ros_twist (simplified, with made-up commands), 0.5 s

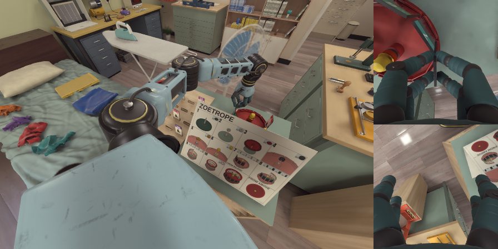R 418 -215 355, 0 0 -100, 0 100 0, 112, tips 19 -66 131, 19 66 131, -19 66 131, -19 -66 131. L 593 337 133, 2 -1 -100, -14 99 -1, 0, tips 18 6 130, 19 -8 130, -19 -7 131, -19 7 131. Base. Head 59 54. Camera 92 63 624, 30 50 -81, 85 -52 0

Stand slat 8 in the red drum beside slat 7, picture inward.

right_twist: {linear: {x: 0.000, y: 0.000, z: 0.000}, angular: {x: 0.00, y: 0.00, z: 0.00}}
right_gripper: {position: 0.112}
right_thumb: {thumb_x: 0.000, thumb_y: 0.000, thumb_z: 0.000}
right_index: {index_x: 0.000, index_y: 0.000, index_z: 0.000}
right_middle: {middle_x: 0.000, middle_y: 0.000, middle_z: 0.000}
right_ring: {ring_x: 0.000, ring_y: 0.000, ring_z: 0.000}
left_twist: {linear: {x: 0.000, y: -0.001, z: -0.022}, angular: {x: 0.00, y: 0.00, z: 0.00}}
left_gripper: {position: 0.000}
left_thumb: {thumb_x: 0.000, thumb_y: 0.000, thumb_z: 0.000}
left_index: {index_x: 0.000, index_y: 0.000, index_z: 0.000}
left_middle: {middle_x: 0.000, middle_y: 0.000, middle_z: 0.000}
left_ring: {ring_x: 0.000, ring_y: 0.000, ring_z: 0.000}
cmd_vel: {linear: {x: 0.000, y: 0.000}, angular: {z: 0.000}}
head: {pan: 0.00, tilt: 0.00}
